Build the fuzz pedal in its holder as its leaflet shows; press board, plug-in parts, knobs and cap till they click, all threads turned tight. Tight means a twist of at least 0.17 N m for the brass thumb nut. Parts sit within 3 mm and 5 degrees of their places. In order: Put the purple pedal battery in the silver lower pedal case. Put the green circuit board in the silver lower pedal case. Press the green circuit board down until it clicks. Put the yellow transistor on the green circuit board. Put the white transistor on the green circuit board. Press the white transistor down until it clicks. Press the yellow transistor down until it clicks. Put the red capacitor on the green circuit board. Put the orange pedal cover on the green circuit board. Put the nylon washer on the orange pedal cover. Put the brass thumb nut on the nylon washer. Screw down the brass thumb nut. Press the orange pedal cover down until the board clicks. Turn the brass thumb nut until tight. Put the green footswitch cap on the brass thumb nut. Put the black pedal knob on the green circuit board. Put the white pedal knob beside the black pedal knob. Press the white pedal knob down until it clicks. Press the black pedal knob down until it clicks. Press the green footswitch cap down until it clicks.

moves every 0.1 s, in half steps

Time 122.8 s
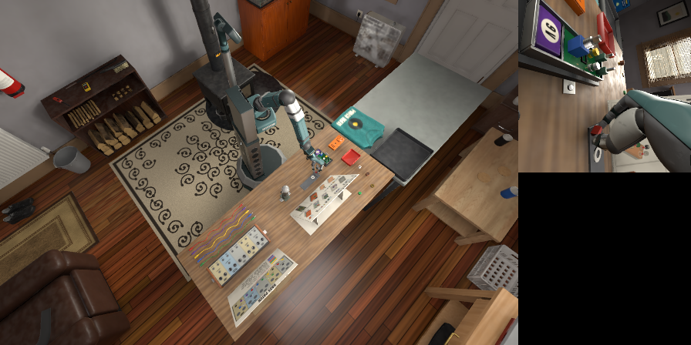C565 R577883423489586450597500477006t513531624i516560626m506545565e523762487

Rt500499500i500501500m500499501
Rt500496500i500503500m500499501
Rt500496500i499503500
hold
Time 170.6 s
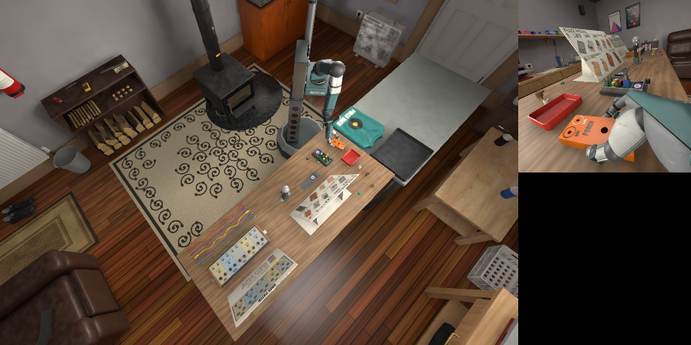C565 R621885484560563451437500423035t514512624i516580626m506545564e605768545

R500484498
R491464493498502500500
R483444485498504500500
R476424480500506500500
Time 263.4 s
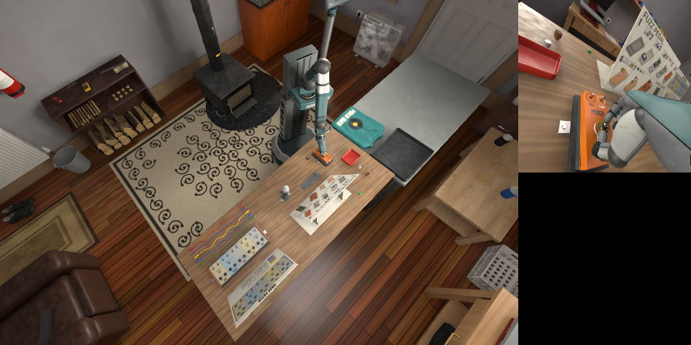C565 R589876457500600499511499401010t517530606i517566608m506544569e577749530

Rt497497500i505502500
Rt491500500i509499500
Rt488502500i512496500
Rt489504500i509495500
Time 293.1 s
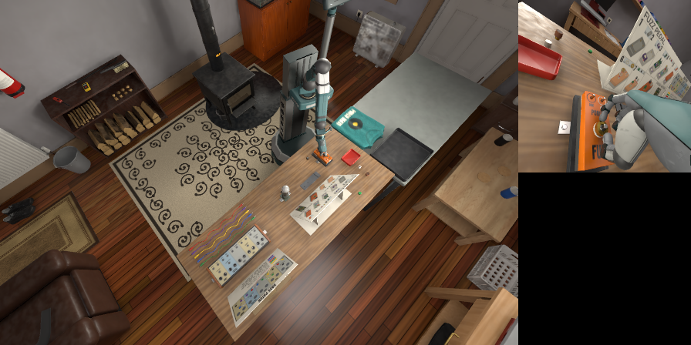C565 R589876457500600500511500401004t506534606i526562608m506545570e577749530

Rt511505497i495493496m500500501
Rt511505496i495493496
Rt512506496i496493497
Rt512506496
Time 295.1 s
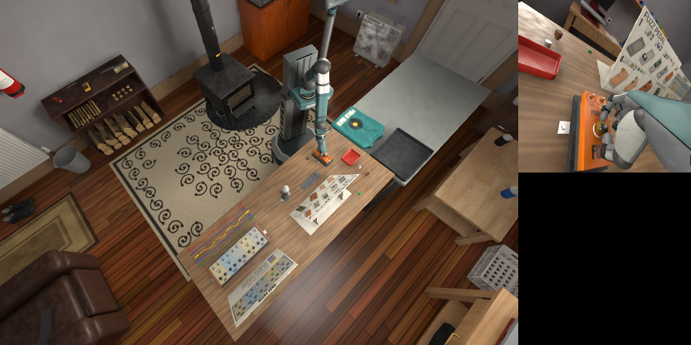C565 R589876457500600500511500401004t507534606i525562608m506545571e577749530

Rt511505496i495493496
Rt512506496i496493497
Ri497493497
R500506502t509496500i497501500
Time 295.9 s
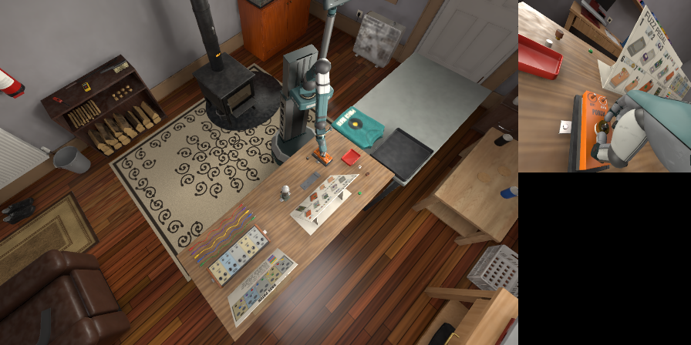C565 R589876457500600500511500401013t516528606i518568608m506545571e577749530

Rt489501500i510498500
Rt487503500i511495500
Rt492504500i507495500
Rt499507499i501493498
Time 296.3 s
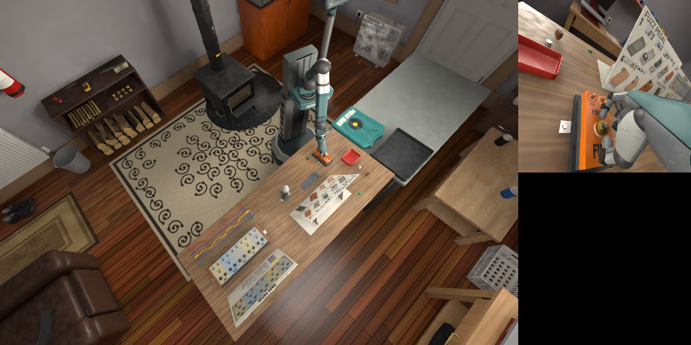C565 R589876457500600500511500401010t504530606i530564608m506545571e577749530

Rt505510498i496491497
Rt507511498i494490497
Rt507506499i495492497
hold
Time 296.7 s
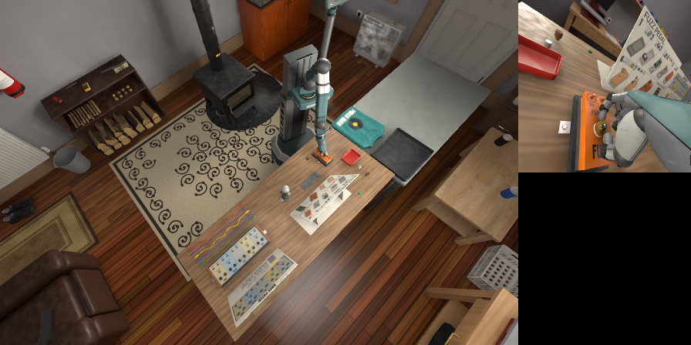C565 R589876457500600500511500401003t505535607i529561609m506545571e577749530

Rt508505497i494493496
Rt509504497
Rt510504496i493493495
Rt511505496i495493496
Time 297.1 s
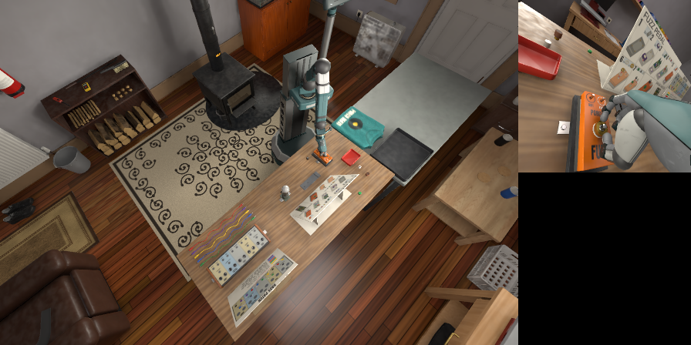C565 R589876457500600500511500401004t507534607i524562608m506545571e577749530

Rt511505496i495493497
Rt512506496
hold
Rt509503497i500495497
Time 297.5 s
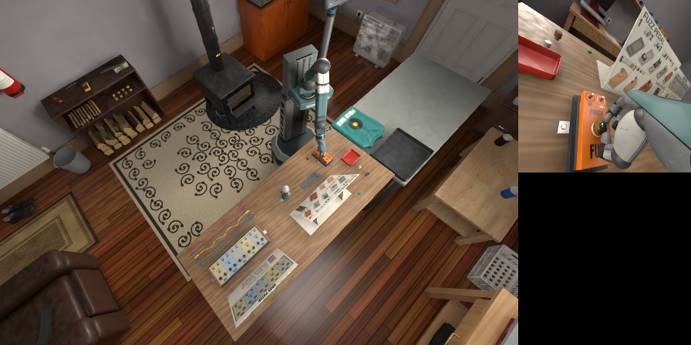C565 R588875457500600500511500401006t510533606i519563608m506545571e577749531

Rt508499499i500501500
Rt506495500i499506500
Rt506494501i499506501
hold
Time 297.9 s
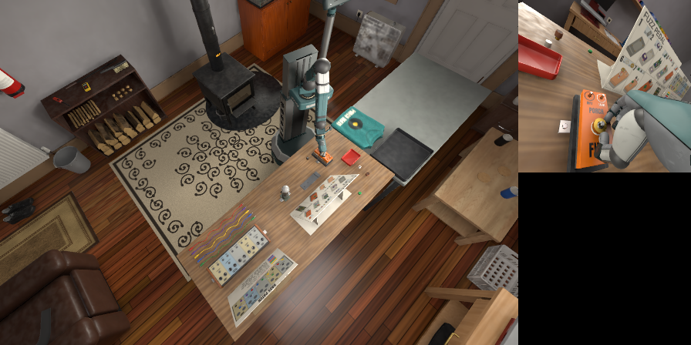C565 R589876457500600500511500401011t513529605i518567608m506545571e577749530

hold
hold
hold
Rt500499500m500499501
Rt500498500m500499503
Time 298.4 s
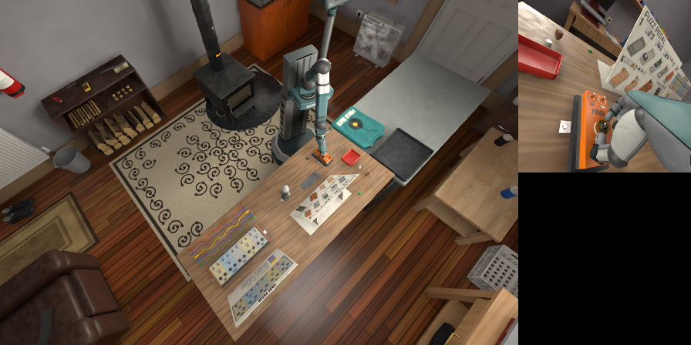C565 R589876457500600500511500401015t517527606i518569608m506544571e577749530

R498502500m500499503
R498502500500504498500
R500502500501512490500
R502504500501520486500
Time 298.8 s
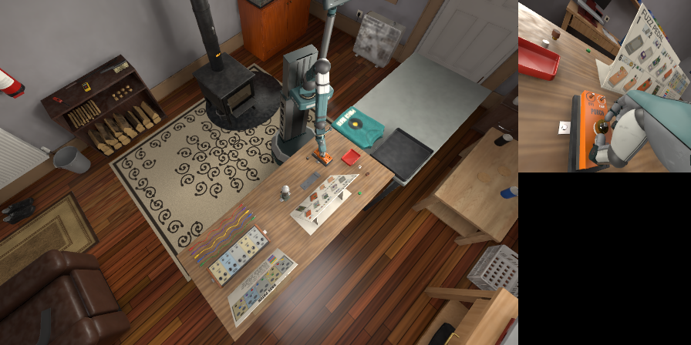C565 R589876457503600500507500400016t517525606i518569608m506543574e577749530

R500504500501522484500
R500504502499518486500
R500502502499510492500
hold
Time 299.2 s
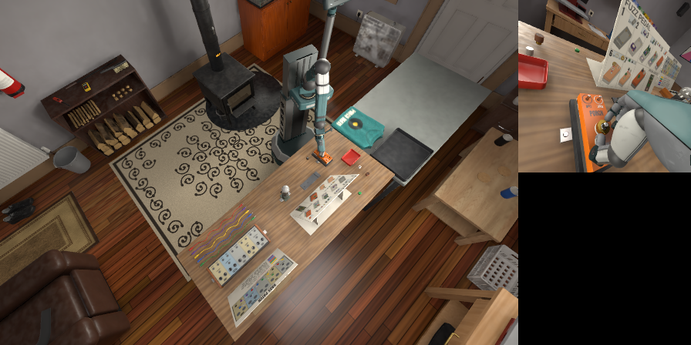C565 R589876457512599499494500400016t517525606i518569608m506543574e577749530

hold
Rt500504500i500496500
Rt500505500i500495500
Ri500495500
Ri500500499
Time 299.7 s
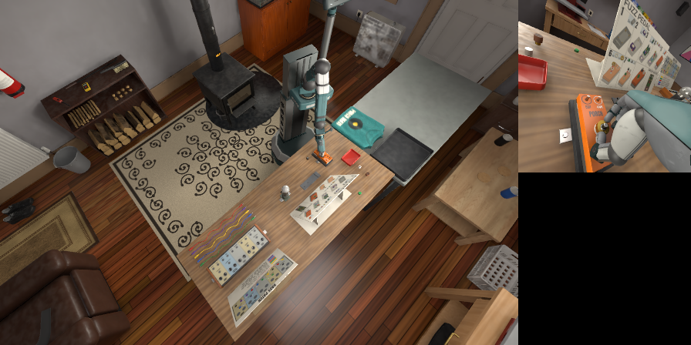C565 R589876457512599499494500400011t517529607i517566608m506543574e577749530

Rt501502500i500501499
Rt500497500i500498499
Rt500500499i501494499m500500499
Rm500500497
Ri501495498
Rt501502499i501495498m500500497
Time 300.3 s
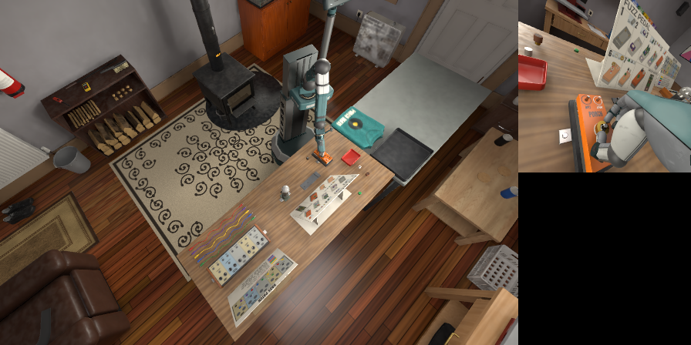C565 R589876457512599499494500400010t517529606i518564608m506543571e577749530

R500504502m500500497
Rt500502499
Rm500500498
Rt500503499i501494498m500500498
Rm500501498
Rt501504498i501493497m500501498
hold
Rt500505498i501492497m500500497
hold
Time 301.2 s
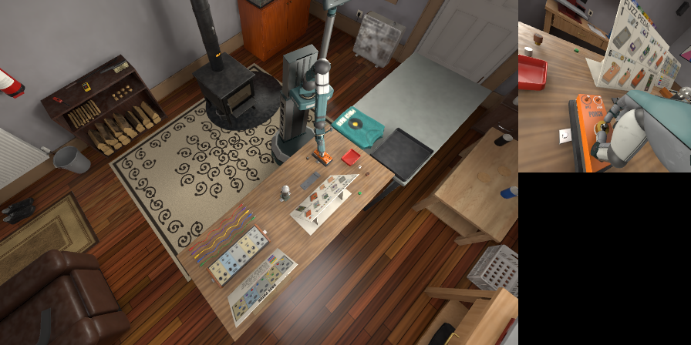C565 R589876457512599499494500400010t517530606i518565608m506545566e577749530

hold
hold
hold
Rt501505498m500501499
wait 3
Ri501495498m500500501
Rt500499500i500503500m500500502
Rt500497500i501505500m500500503
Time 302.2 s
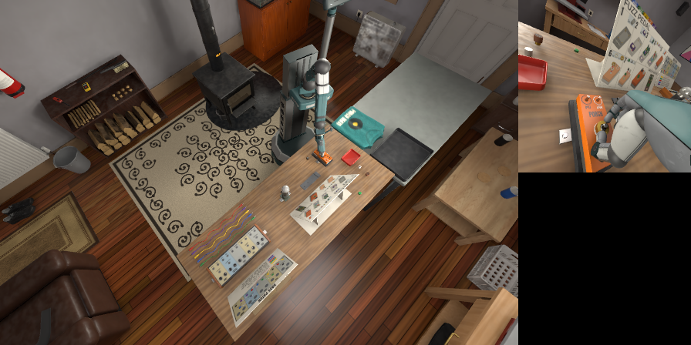C565 R589876457512599499494500400010t517530606i518565608m506545564e577749530

Rt496498500i505504500
Rt490499500i509500500m500500503
Rt487502500i512496500
Rt489503500i509495500
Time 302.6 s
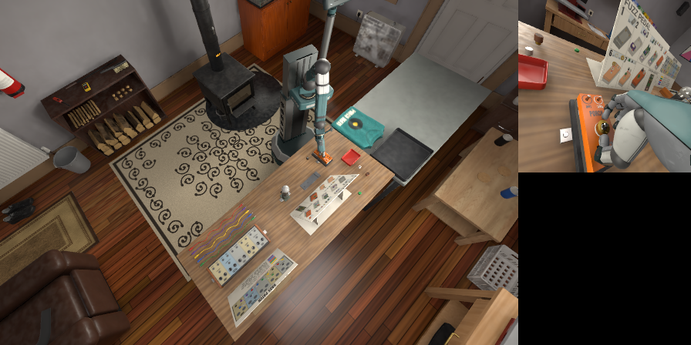C565 R589876457512599499494500400013t509528606i526567608m506545567e577749530

Rt496505500i504494500m500500501
Rt503509499i497492498
Rt507511498i494490497m500500501
Rt507507498
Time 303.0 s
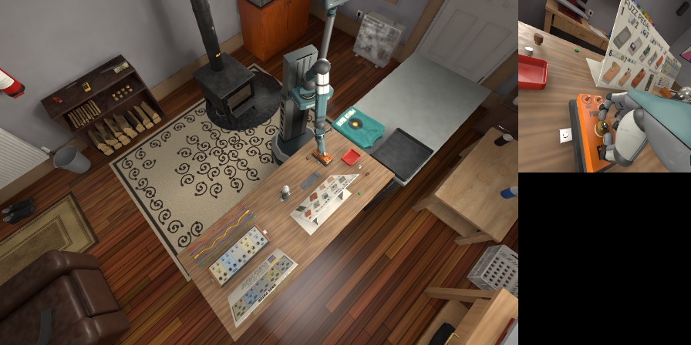C565 R589876457512599499494500400004t505534606i529561608m506545568e577749530

Rt507506498i495493497m500500501
Rt508505497
Rt508505497i494493496
Rt509505497i495494496
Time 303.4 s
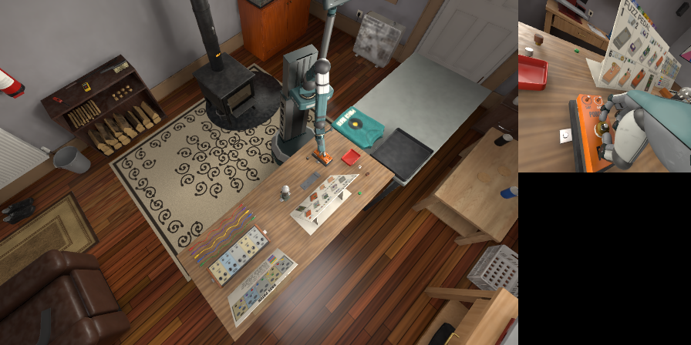C565 R589876457512599499494500400005t508534606i527562609m506545569e577749530

Rt509505497i494493496m500500501
Rt510506496i495493496
Rt510506496i495492496
Rt510506496
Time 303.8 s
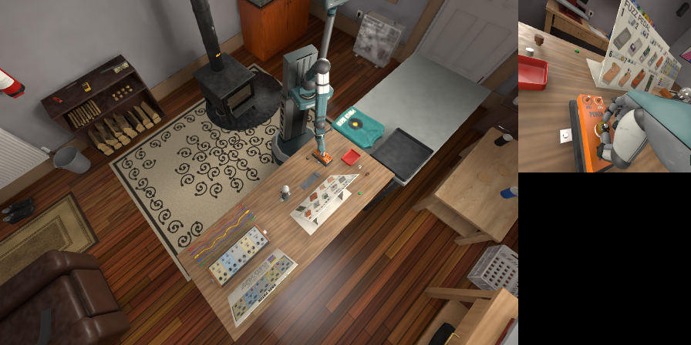C565 R590876457512599499494500400007t511533607i520565609m506545570e577749530

Rt506497499i497500499
Rt506496499i499503499
Rt504496499i500504499
Rt499497500i503504500
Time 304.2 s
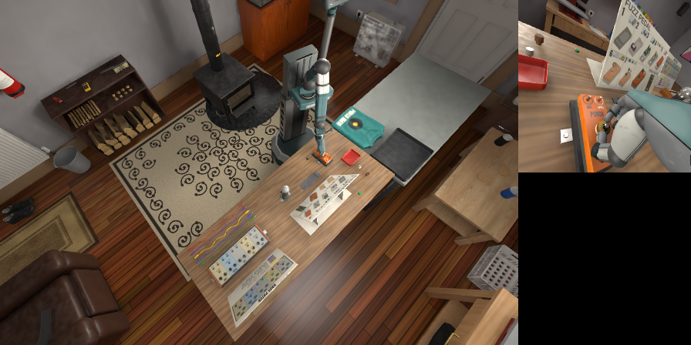C565 R589876457512599499494500400013t517529605i518567608m506545570e577749530

Rt492499500i507501500
Rt488501501i511497500
Rt488503501i511495500
Rt493505500i506494499
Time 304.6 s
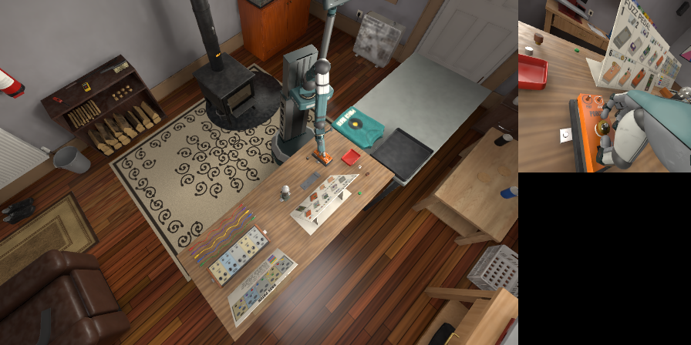C565 R589876457512599499494500400012t506529606i529566608m506545570e577749530

Rt500508499i500492499
Rt506510498i495490497
Rt507510498i494490497
Rt507506498i495493497
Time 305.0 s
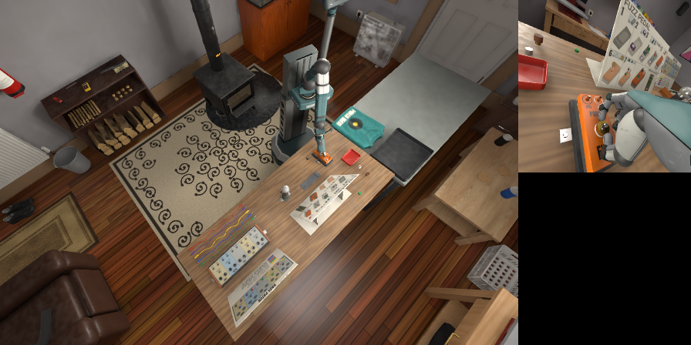C565 R589876457512599499494500400004t505534606i529561608m506545570e577749530

Rt508506497i495493496
Rt508505497i494494496
Rt509505497i494494496
Rt509505497i494494496
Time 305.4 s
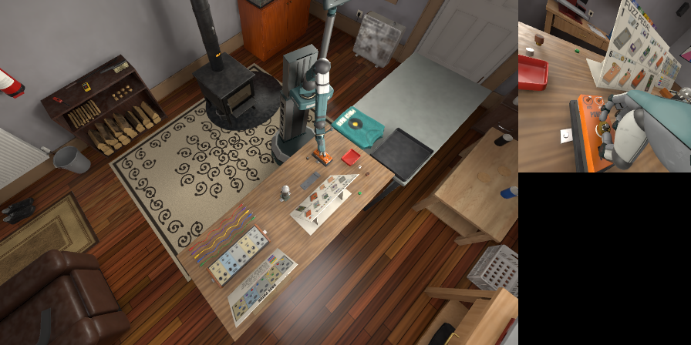C565 R590876457512599499494500400005t508534606i526563609m506545570e577749530

Rt509505497i494493495
Rt509505497
R492508499t508505497i495492496
Ri497491496
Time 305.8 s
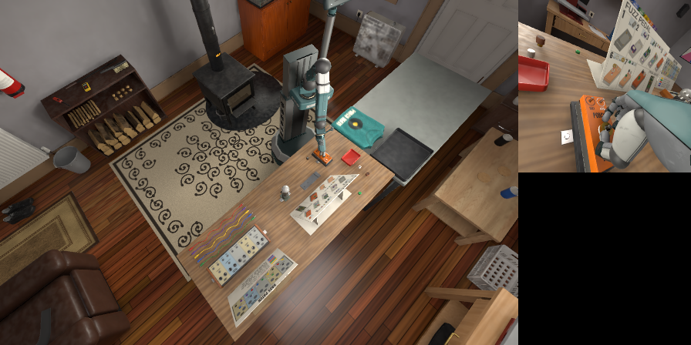C565 R590876457512599499495499400007t514533606i521565609m506545570e577749530

Rt504502498i498494497
Rt503498499i498501499
Rt500494501i499506501
Rt500494501
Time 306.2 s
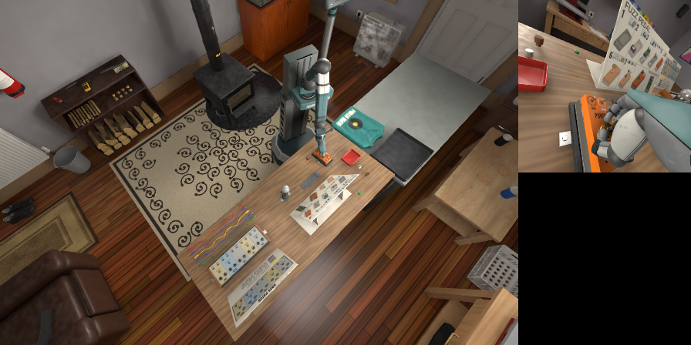C565 R590876456512599499495499400009t518531605i519565606m506545570e577749530

hold
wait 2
Ri499500500
Rt500498501i499501501m500499503
Rt499497501m500499504
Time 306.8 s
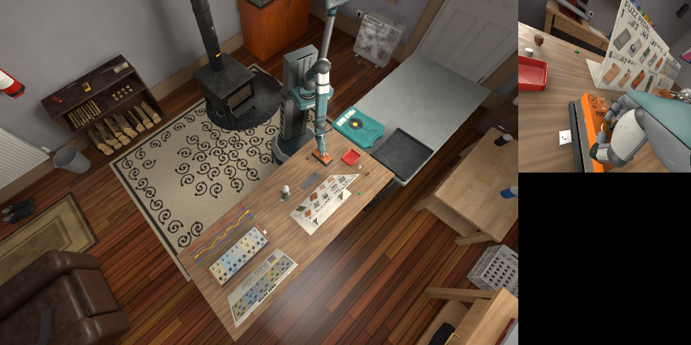C565 R590876457512599499494499400014t518528605i519568607m506544571e577749530

R496508504t499496502m500499504
Rt499496502
R496508504t499496502i498501501
R499510506t500496502
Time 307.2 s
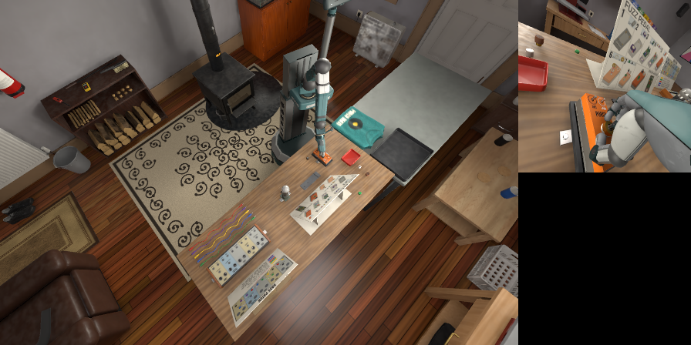C565 R590876457512599499494500400016t516526606i518569607m506544574e577749530

R501510506
R499510506i497502501
R499510506500500500500
R501510508
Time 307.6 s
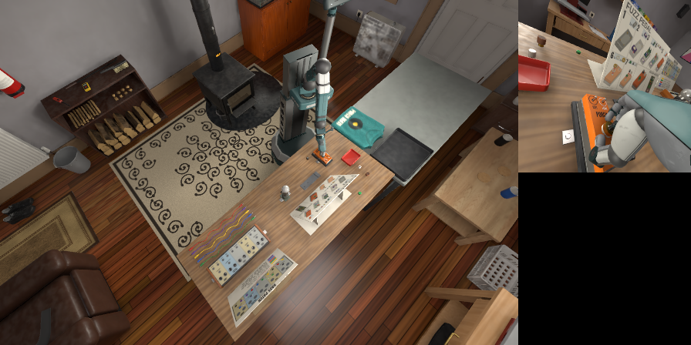C565 R591876458512599499495499400018t517524607i517569607m506544574e577749530

R501510508502500500500i498501502m499499500
R501512506
R501512506t500501499
R502508502500500500500t500502499i499499500
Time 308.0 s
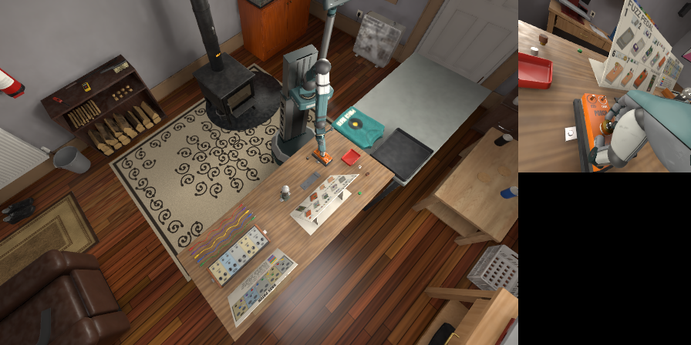C565 R591877458512599500495500400019t517523607i516571609m505543574e577749530

R504504504m501501500
hold
Ri499498499m501501501
Rm500500501
Ri499498498
hold
R500504500i499497498
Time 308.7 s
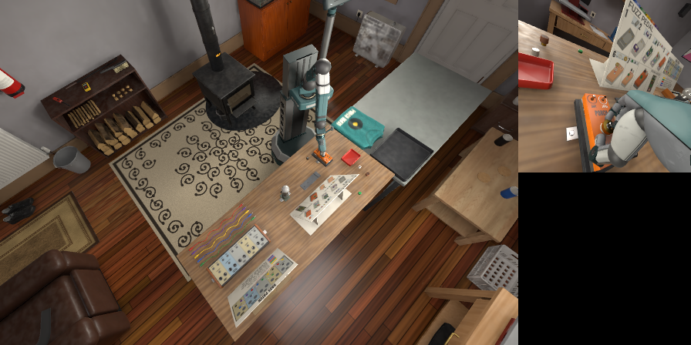C565 R591877459512599499496500400017t517525606i517571608m506544574e578749530

R496504498m500500502
R494504497500502500500
R494502495i499497498
R494494497
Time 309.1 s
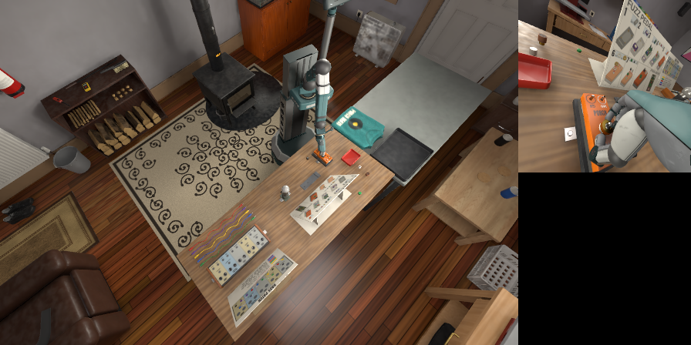C565 R591877458512599499495500400017t517525606i517569607m506543575e577750530

R496482498i499498499
R498474500i499499500m500500499
R498474500i499500501
R498480500i499501501
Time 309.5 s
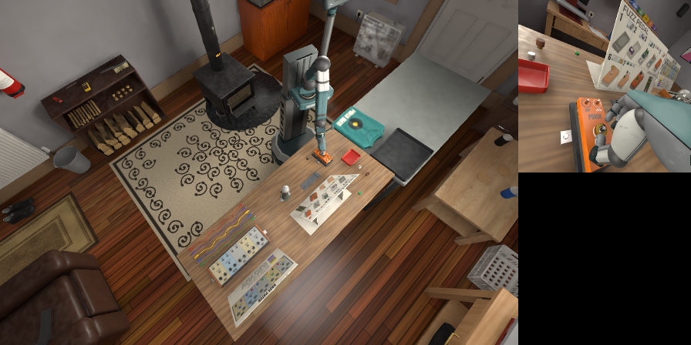C565 R590872458512599499495500400016t517525606i517568607m506544575e577747534

Ri500501501
Ri500501500
hold
hold
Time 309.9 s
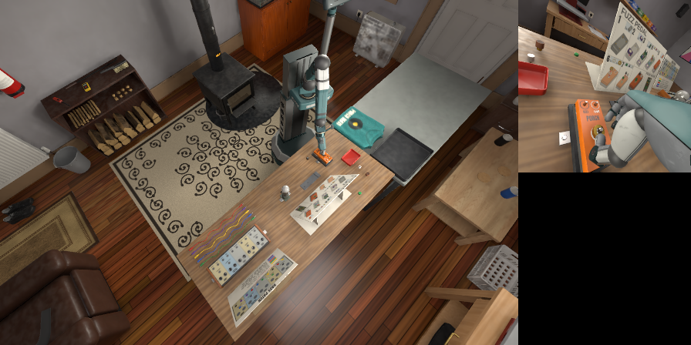C565 R590871458512599499495500400017t517525606i517569607m506544574e576746535

R517486517491504493500
R537470533485506485500
R558468539488510477500
R573480528498514472500
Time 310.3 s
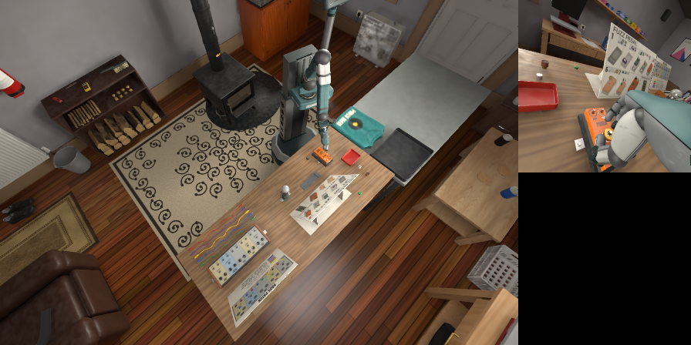C565 R599865464524597491488493401017t517525606i517569607m506544574e578743542

R577502489502514472500
R574520454500512474500
R568528430498510478500
R559526421494508482500
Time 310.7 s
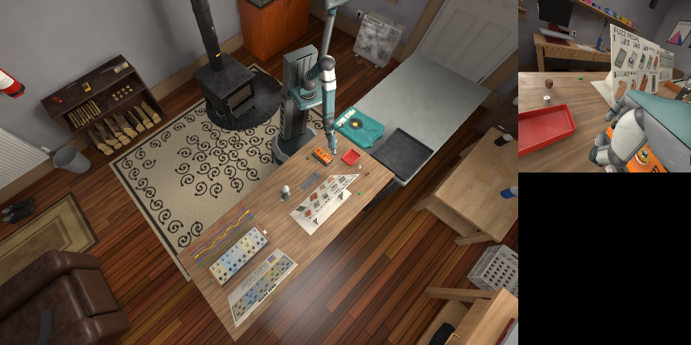C565 R615868453540591488479496402017t517525606i517569607m506544574e583747534

R551522417495504488500
R547522412497504492500
R545522410499502494500
R542522408499502494500
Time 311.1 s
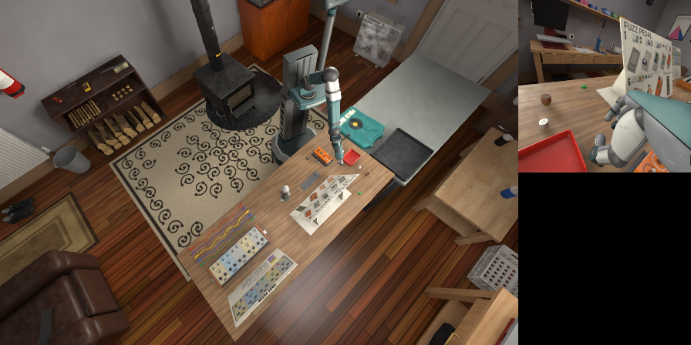C565 R626872434545588486476497403017t517525606i517569607m506544574e589757522

R540522408499502494500
R540522408499502494500
R538522406500502496500
R538520406500502496500
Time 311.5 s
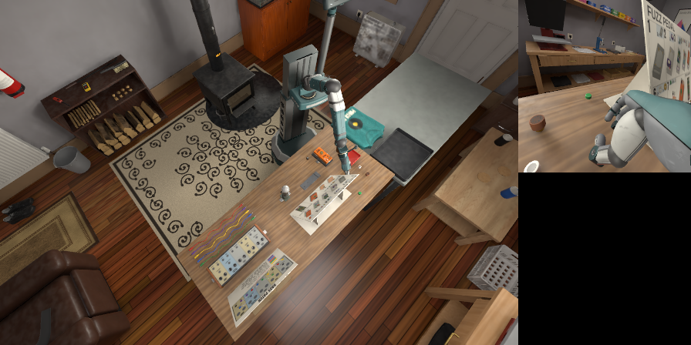C565 R635877415548587486475499403017t517525606i517569607m506544574e594770511

R538520408499502494500
R538522408497504494500
R537522411497504494500
R535520417
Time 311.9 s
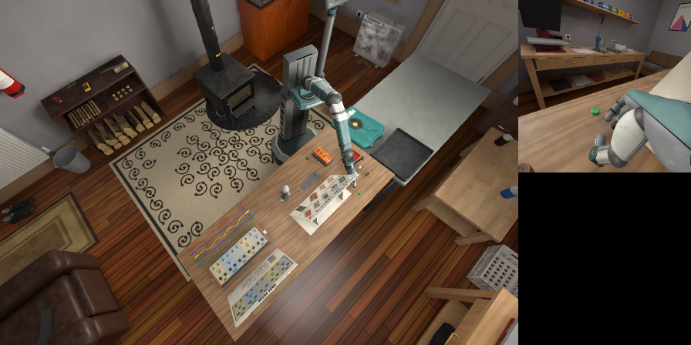C565 R643880398551585485473500404017t517525606i517569607m506544574e598787502

R528516429498502496500
R520512446498502496500
R509508469
R501504488
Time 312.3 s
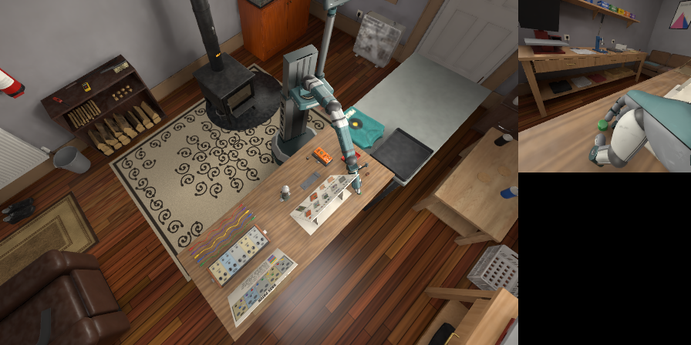C565 R649883386553584485472500404017t517525606i517569607m506544574e600802497

hold
hold
hold
hold
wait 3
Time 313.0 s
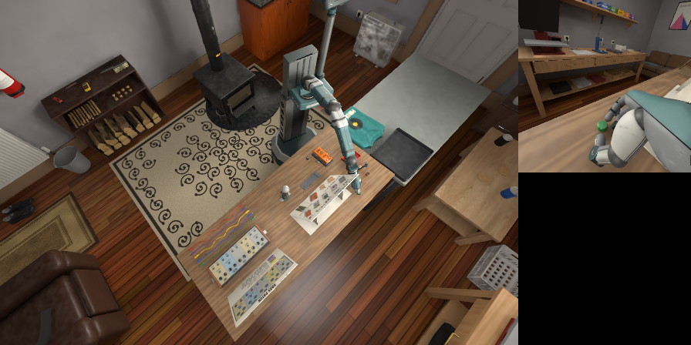C565 R648883386553584484471500404017t517525606i517569607m506544574e600802497

R499508488
R500516478502502500500
R502520474
R502520476
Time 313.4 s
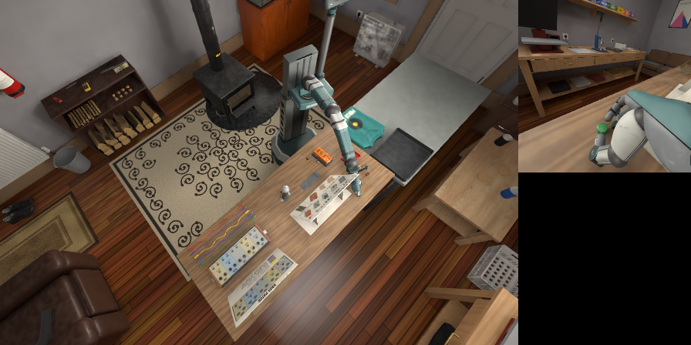C565 R649885382552584485471501404017t517525606i517569607m506544574e600809496

R501518486
R501516494
R500516498
R500516500
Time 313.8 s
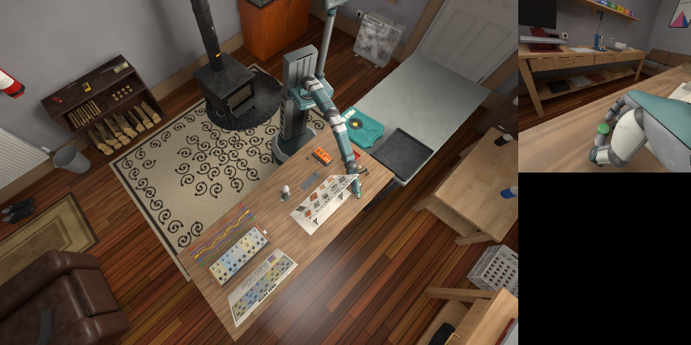C565 R649888381552584485471501404017t517525606i517569607m506544574e600816495

hold
R500504500
hold
hold
R502504500
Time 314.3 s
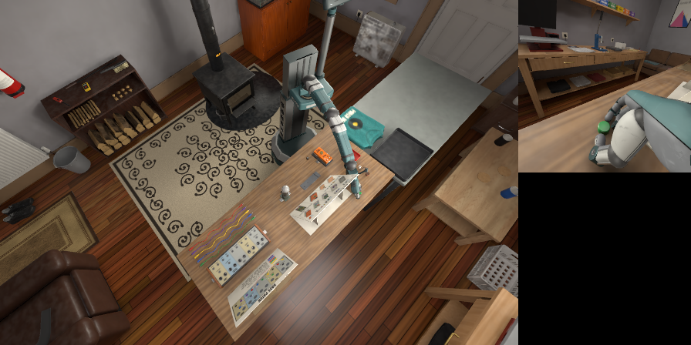C565 R649889381552584484471501404017t517525606i517569607m506544574e600816495

R502508498498500500500
R502508498
R502508500
R502508500500500500500
hold
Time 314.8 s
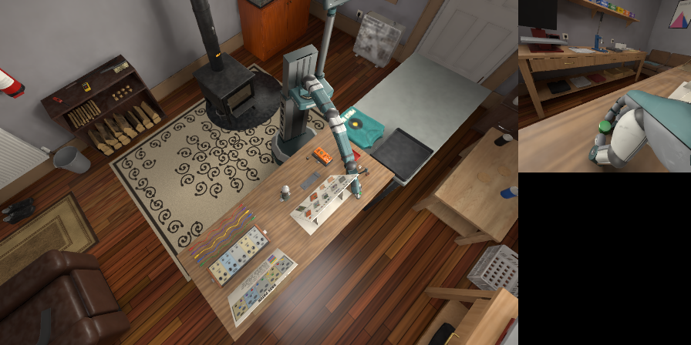C565 R649890380553583484471500404016t517525606i517569607m506544574e600817495

hold
Rt500505500i500495500
hold
R500506500
Ri500496500
